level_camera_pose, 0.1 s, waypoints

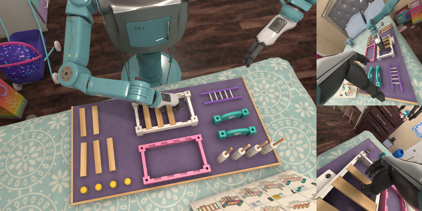R 17 802 386, 1 100 0, 99 -1 17, 33, tips 15 23 124, 24 71 125, 6 71 126. L 324 588 492, 0 100 0, 73 0 68, 96, tips 15 12 123, 24 -105 124, 6 -106 125. Base. Camera 876, -3 89 45, 100 3 0
R504701346501600500599499517033t500500500i500500500m500500500 L581647373500600500573500568096t500500500i500500500m500500500 B500500500

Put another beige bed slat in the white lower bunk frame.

R489697345501600500598499518034t501499500 L581647373500600501573500568096i499500500 B500501500
